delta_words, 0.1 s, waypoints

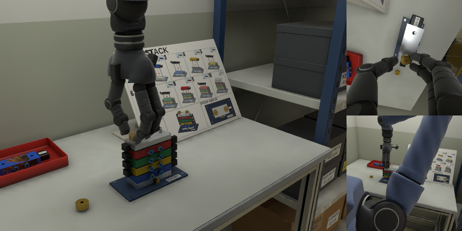R -88 283 654, 0 100 0, 80 0 -60, 29, tips 0 -27 176, 15 25 178, -15 25 178. Base. Camera 427, 0 36 93, 100 0 0

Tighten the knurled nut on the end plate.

R near 1 ccw 35 open 1t500500500i500499500m500500500 B500500500
